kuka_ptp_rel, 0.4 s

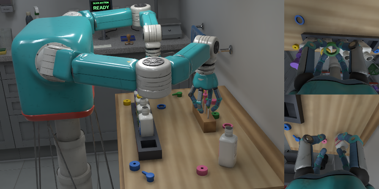R joints 76 51 -64 90 -92 93 -91, 507 -227 205, 0 0 -100, 81 -59 0, 45, tips 0 -29 123, 29 0 123, 0 29 123, -29 0 123. L joints 88 35 -77 110 -89 85 51, 367 52 194, 0 0 -100, 74 -67 1, 35, tips 0 24 122, 24 0 122, 0 -24 122, -24 0 122. Torso joints 531. Base. Camera 209 -1342 730, 7 92 -38, 99 -9 -5

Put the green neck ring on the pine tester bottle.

R: PTP_REL {A1 -0.78, A2 -1.48, A3 -0.98, A4 -16.75, A5 -1.43, A6 -2.47, A7 -15.58}
L: PTP_REL {A1 4.76, A2 -8.86, A3 2.04, A4 1.13, A5 2.45, A6 1.55, A7 10.98}
L: GRIP(20.0)
